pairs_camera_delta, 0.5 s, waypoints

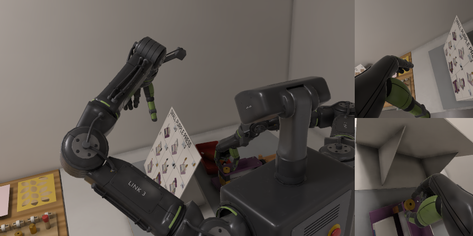R 181 180 1336, 7 89 44, -91 -12 39, 18, tips 15 23 124, 15 69 125, 7 43 75, -10 40 66, -21 39 60. L -98 -21 1051, 8 89 44, 57 33 -76, 96, tips 15 12 123, 21 -106 124, 4 -106 125, -13 -107 122, -28 -104 102. Base. Camera 912, -8 -89 -45

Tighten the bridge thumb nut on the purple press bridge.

R: position x=+1 y=+4 z=+3 rotation rx=-0.9 ry=-9.1 rz=-4.6 grip=-10 thumb thumb_x=+0 thumb_y=+10 thumb_z=-2 index index_x=+0 index_y=-8 index_z=-2 middle middle_x=+0 middle_y=+0 middle_z=-2 ring ring_x=+0 ring_y=+0 ring_z=-1 little little_x=+0 little_y=+0 little_z=-1 | L: position x=+0 y=+0 z=+0 | base forward=+0 left=+0 turn_left=+0.0
